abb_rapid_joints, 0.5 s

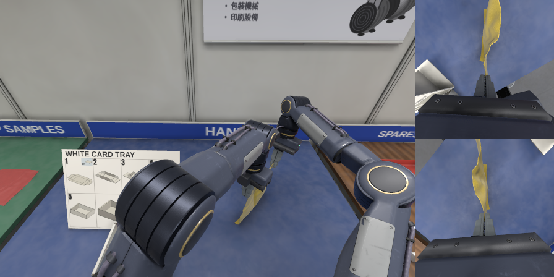R joints 22 54 53 50 -49 102 -121, 583 -250 996, -15 15 -98, 67 74 1, 2. L joints -61 53 -32 69 10 75 -8, 444 -125 1002, 0 0 -100, -67 -75 0, 1. Torso joints 483. Base. Camera 60 -2 1511, 80 0 -61, 0 -100 0
T_ROB_R: MoveAbsJ [21.5,54.1,53.0,50.2,-49.0,101.6,-121.0], vmax, fine, tool0;
T_ROB_R: g_MoveTo 1.8;
T_ROB_L: MoveAbsJ [-61.0,53.5,-32.0,68.8,10.1,75.4,-7.7], vmax, fine, tool0;
T_ROB_L: g_MoveTo 1.4;
Set_torso [483.0];
Set_base [0.0,0.0,0.0];

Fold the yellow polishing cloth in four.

T_ROB_R: MoveAbsJ [26.6,51.5,53.7,56.6,-47.8,99.0,-121.2], vmax, fine, tool0;
T_ROB_R: g_MoveTo 0.0;
T_ROB_L: MoveAbsJ [-63.2,54.5,-31.1,70.1,10.5,73.8,-5.4], vmax, fine, tool0;
T_ROB_L: g_MoveTo 0.0;
Set_base [0.2,0.0,0.0];
